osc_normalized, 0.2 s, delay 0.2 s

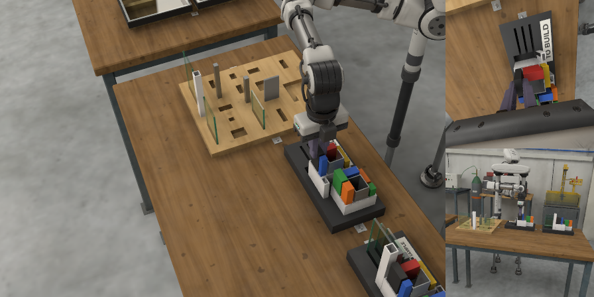R 688 138 122, 0 -1 -100, -99 12 -1, 14. Base. Camera 1192 811 1071, -25 -62 -74, -89 45 -8

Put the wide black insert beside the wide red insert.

[0.000, 0.000, 0.000, 0.000, 0.004, 0.000, 0.56, 0.000, 0.000, 0.000]
